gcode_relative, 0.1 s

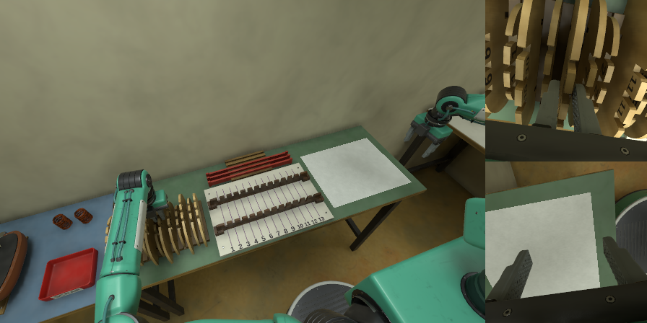R 493 -411 981, 0 0 -100, -100 1 0, 82. L 566 594 925, 0 0 -100, -1 -100 0, 16. Base. Camera 106 392 1646, 63 -17 -76, -31 -95 -5

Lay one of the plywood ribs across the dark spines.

G4 P0
